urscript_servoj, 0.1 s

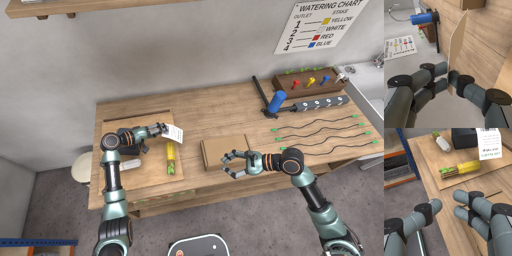R joints 0 38 129 80 -75 52, 434 -147 210, 30 77 -56, 94 -35 1, 13, tips 0 -16 145, 12 14 147, -12 14 147. L joints 32 6 74 70 -79 -80, 655 77 179, 33 -88 -35, 8 40 -91, 0, tips 0 8 145, 12 -6 147, -12 -5 147. Torso joints 748. Base. Camera 200 31 922, 51 -9 -86, -18 -98 0
servoj([-0.0079, 0.6672, 2.2598, 1.3997, -1.3071, 0.9066]) # right
rq_move(229) # right
set_thumb([0.000, -0.016, 0.145]) # right
set_index([0.012, 0.014, 0.147]) # right
set_middle([-0.012, 0.014, 0.147]) # right
servoj([0.5580, 0.1052, 1.2979, 1.2178, -1.3763, -1.3991]) # left
rq_move(255) # left
set_thumb([0.000, 0.008, 0.145]) # left
set_index([0.012, -0.006, 0.147]) # left
set_middle([-0.012, -0.005, 0.147]) # left
set_torso([0.748])
set_base([0.000, 0.000, 0.0000])

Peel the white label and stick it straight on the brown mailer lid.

servoj([-0.0066, 0.6642, 2.2592, 1.3981, -1.3097, 0.9066]) # right
set_thumb([0.000, -0.016, 0.144]) # right
servoj([0.5588, 0.1056, 1.2961, 1.2184, -1.3761, -1.3999]) # left
set_thumb([0.000, 0.000, 0.141]) # left
set_index([0.012, -0.001, 0.144]) # left
set_middle([-0.012, 0.001, 0.144]) # left
set_base([-0.012, -0.060, -0.0011])
